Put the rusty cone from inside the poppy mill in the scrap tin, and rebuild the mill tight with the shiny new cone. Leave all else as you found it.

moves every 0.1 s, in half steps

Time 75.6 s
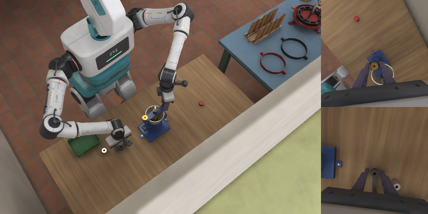C560 R461888402500600500421500438045e398783382 L519839442500600500509500400039e536747511

L500500500500618500500
L500500500500616500500
L501500499500616500500e514522503
L500500500499618501500
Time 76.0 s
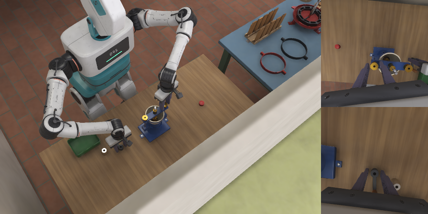C560 R461888402500600500421500438045e398783382 L519839442500600500428500431039e541753512

L500500500499618501500
L500502500500616500500
L500502500500616500500e508518500
L500500500500618500500
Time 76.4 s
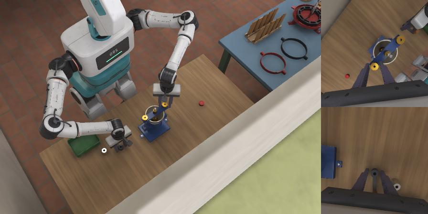C560 R461888402500600500421500438045e398783382 L519840442500600500401500513039e544758512

L500500500499618501500
L500500500500616500500
L500500500500616500500e507516501
L499500501500618500500
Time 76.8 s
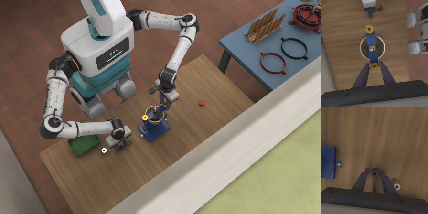C560 R461888402500600500421500438045e398783382 L519839442500600500439500579039e546763512

L500500500500618500500
L500502500500616500500
L501500499500616500500e504514499
L500500500500618500500
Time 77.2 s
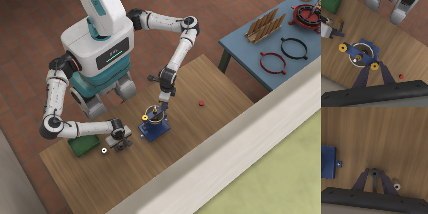C560 R461888402500600500421500438045e398783382 L519839442500600500535500594039e547767512

L500500500500618500500
L500502500501616501500e503512500
L500500500500616500500
L500500500500610500461
